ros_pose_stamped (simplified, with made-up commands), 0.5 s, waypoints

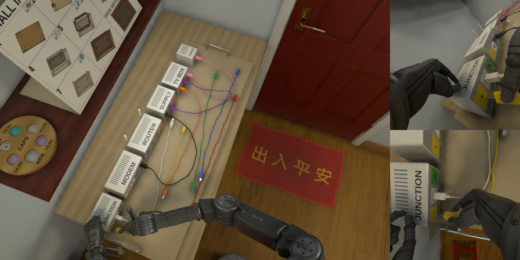R 608 129 55, 42 77 -48, 4 -55 -84, 2, tips 11 29 104, 14 49 106, 5 38 52, -9 36 47, -19 35 42. L 690 165 88, 42 -24 -88, -76 43 -48, 0, tips 13 -37 102, 13 -51 105, 6 -37 62, -8 -34 55, -18 -33 50. Base. Camera 309 81 1397, 26 -32 -91, -74 -67 3
right_pose: {position: {x: 0.6082, y: 0.1293, z: 0.0554}, orientation: {x: -0.857, y: 0.086, z: -0.196, w: 0.469}}
right_gripper: {position: 0.0021}
right_thumb: {thumb_x: 0.0105, thumb_y: 0.0288, thumb_z: 0.1044}
right_index: {index_x: 0.0138, index_y: 0.0487, index_z: 0.1055}
right_middle: {middle_x: 0.0054, middle_y: 0.0383, middle_z: 0.0523}
right_ring: {ring_x: -0.0089, ring_y: 0.0361, ring_z: 0.0472}
right_little: {little_x: -0.0189, little_y: 0.0352, little_z: 0.0424}
left_pose: {position: {x: 0.6897, y: 0.1645, z: 0.0878}, orientation: {x: -0.486, y: 0.838, z: -0.214, w: 0.123}}
left_gripper: {position: 0.0000}
left_thumb: {thumb_x: 0.0132, thumb_y: -0.0365, thumb_z: 0.1019}
left_index: {index_x: 0.0131, index_y: -0.0507, index_z: 0.1050}
left_middle: {middle_x: 0.0056, middle_y: -0.0368, middle_z: 0.0623}
left_ring: {ring_x: -0.0081, ring_y: -0.0335, ring_z: 0.0554}
left_little: {little_x: -0.0179, little_y: -0.0328, little_z: 0.0504}
base: {forward: 0.0000, left: 0.0000, turn_left: 0.000}

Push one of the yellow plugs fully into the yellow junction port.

right_pose: {position: {x: 0.6100, y: 0.1307, z: 0.0526}, orientation: {x: -0.857, y: 0.087, z: -0.196, w: 0.469}}
right_gripper: {position: 0.0000}
right_thumb: {thumb_x: 0.0166, thumb_y: 0.0567, thumb_z: 0.0914}
right_index: {index_x: 0.0184, index_y: 0.0227, index_z: 0.0917}
right_middle: {middle_x: 0.0053, middle_y: 0.0383, middle_z: 0.0523}
right_ring: {ring_x: -0.0090, ring_y: 0.0362, ring_z: 0.0472}
right_little: {little_x: -0.0180, little_y: 0.0347, little_z: 0.0427}
left_pose: {position: {x: 0.6895, y: 0.1649, z: 0.0792}, orientation: {x: -0.486, y: 0.839, z: -0.211, w: 0.122}}
left_gripper: {position: 0.0357}
left_thumb: {thumb_x: 0.0120, thumb_y: 0.0050, thumb_z: 0.1048}
left_index: {index_x: 0.0127, index_y: -0.0507, index_z: 0.1049}
left_middle: {middle_x: 0.0056, middle_y: -0.0369, middle_z: 0.0617}
left_ring: {ring_x: -0.0081, ring_y: -0.0334, ring_z: 0.0554}
left_little: {little_x: -0.0178, little_y: -0.0329, little_z: 0.0505}
base: {forward: -0.0001, left: 0.0000, turn_left: 0.001}
